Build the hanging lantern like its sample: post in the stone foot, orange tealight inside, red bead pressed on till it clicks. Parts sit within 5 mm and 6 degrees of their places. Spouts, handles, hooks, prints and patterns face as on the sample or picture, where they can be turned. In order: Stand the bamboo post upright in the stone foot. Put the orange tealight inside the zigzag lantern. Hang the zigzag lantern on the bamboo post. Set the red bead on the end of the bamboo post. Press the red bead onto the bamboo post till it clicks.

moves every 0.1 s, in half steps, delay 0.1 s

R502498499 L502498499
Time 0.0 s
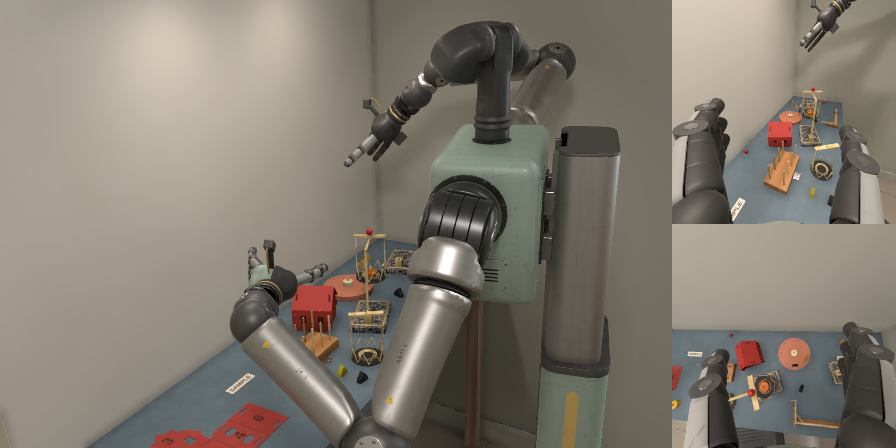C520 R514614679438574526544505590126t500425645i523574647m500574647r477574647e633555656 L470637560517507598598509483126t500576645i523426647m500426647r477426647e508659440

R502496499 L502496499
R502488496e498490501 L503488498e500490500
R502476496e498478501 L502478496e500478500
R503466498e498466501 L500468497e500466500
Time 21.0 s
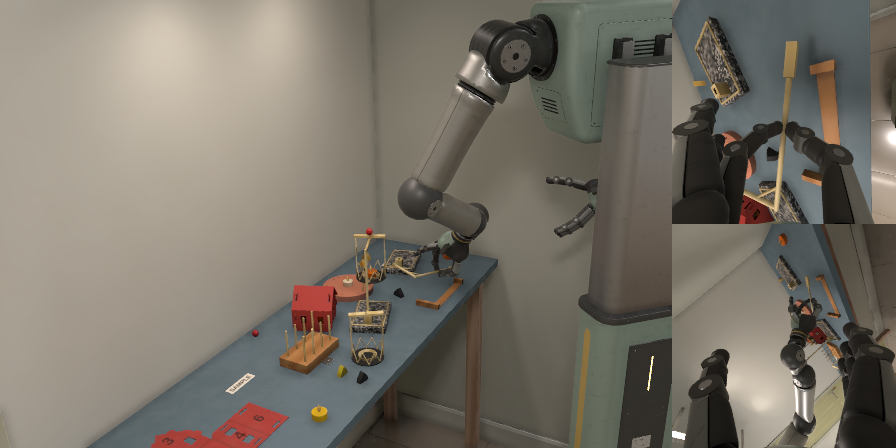C520 R642650664413533536504578438126t500425645i523574647m500574647r477574647e764595599 L567701684465583544548556433000t500510644i523421645m500492646r477421645e541614595

L474486525494518532500
L472484526494518532500
L475484529494518532500
L474482532493518533500
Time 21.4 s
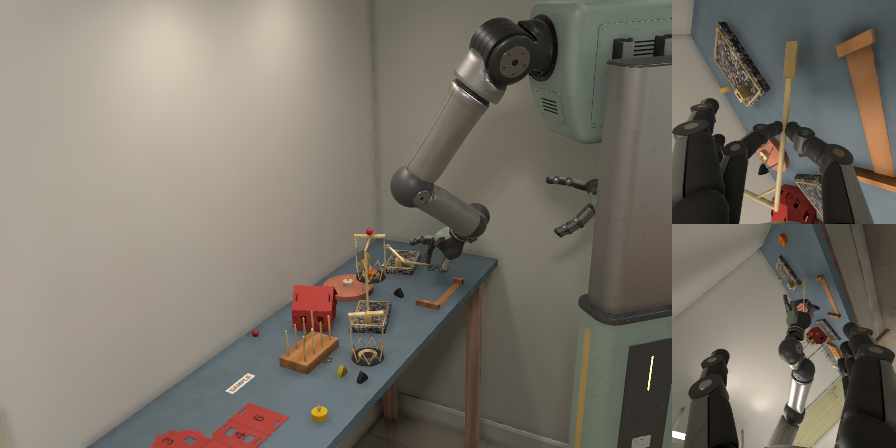C520 R642650664413533536504578438126t500425645i523574647m500574647r477574647e764595599 L561698689452574547523562425000t500510644i523421645m500492646r477421645e539610608

L475480534491516532500
L474478535491516532500
L475476534491516532500
L475474534489516531500
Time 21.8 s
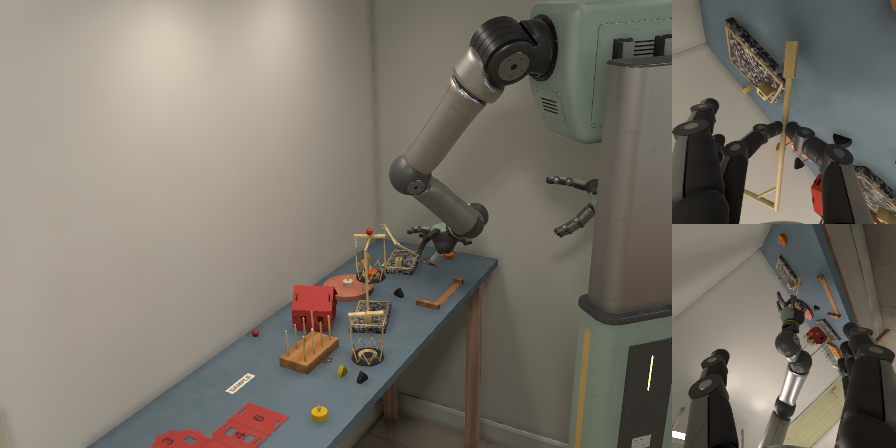C520 R642650664413533536504578438126t500425645i523574647m500574647r477574647e764595599 L555694697441564549498560420000t500510644i523421645m500492646r477421645e540607619

L477472535489516531500
L478470534489516531500
L480470533489516531500
L480470530489514531500
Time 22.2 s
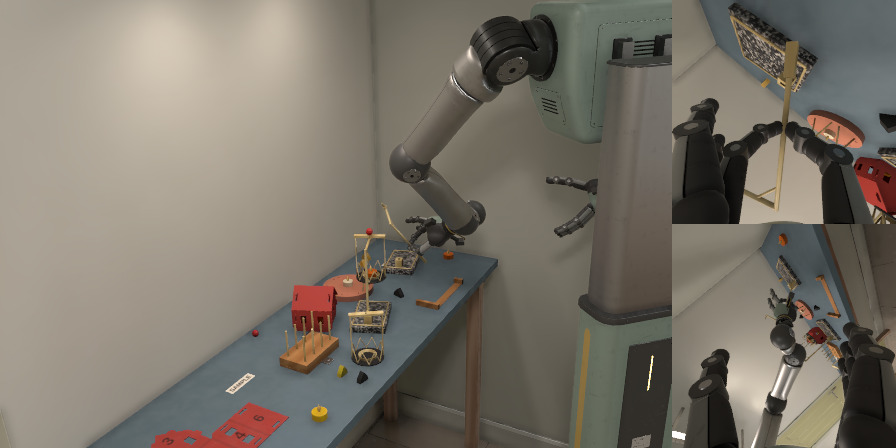C520 R642650664413533536504578438126t500425645i523574647m500574647r477574647e764595599 L550688705434554552475549417000t500510644i523421645m500492646r477421645e541602629

L485470529489514531500
L486472528487514532500
L487474525487514532500
L488476521489516531500
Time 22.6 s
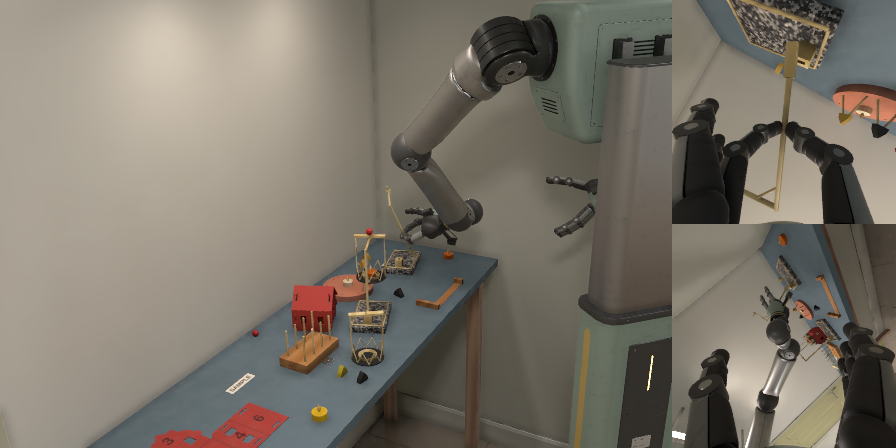C520 R642650664413533536504578438126t500425645i523574647m500574647r477574647e764595599 L546682712428542555456533417000t500510644i523421645m500492646r477421645e543598637

L489480516489516531500
L492486513486514531500
L494494509487512530500
L498504504489512526500
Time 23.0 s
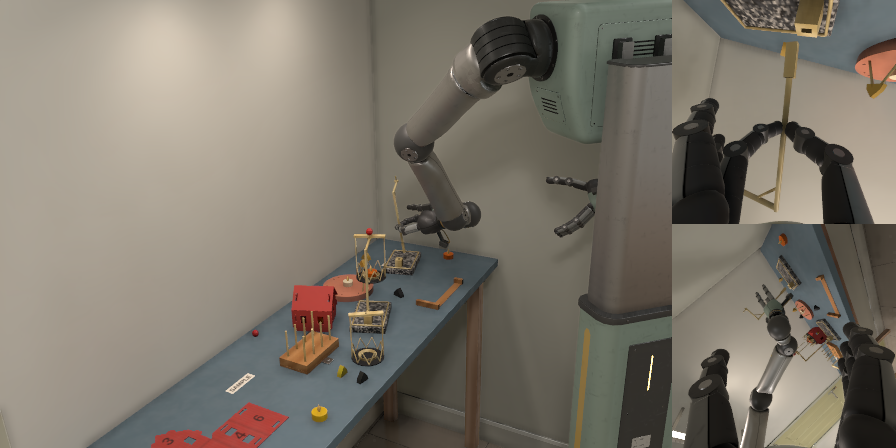C520 R642650664413533536504578438126t500425645i523574647m500574647r477574647e764595599 L544678716426530560441513420000t500510644i523421645m500492646r477421645e547595643

L497514500492510519500
L499522498
L499520496498500501500
L500510497
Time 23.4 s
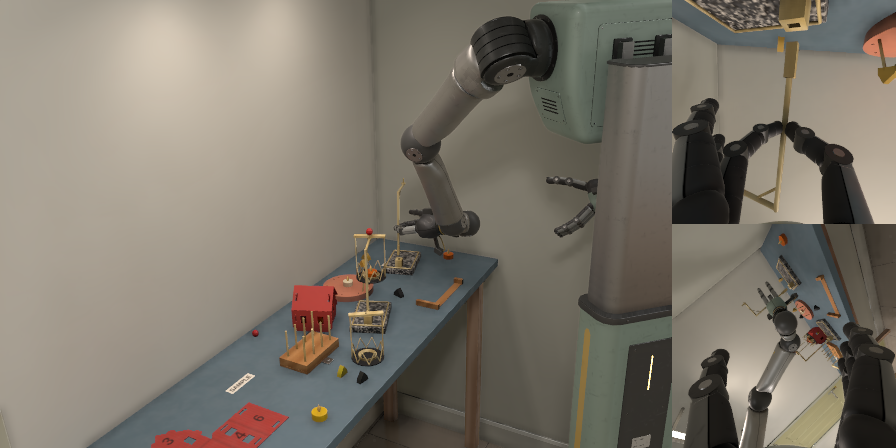C520 R642650664413533536504578438126t500425645i523574647m500574647r477574647e764595599 L543682716426525563436502423000t500510644i523421645m500492646r477421645e551598642

hold
hold
hold
L499500498
L500502500500502497500
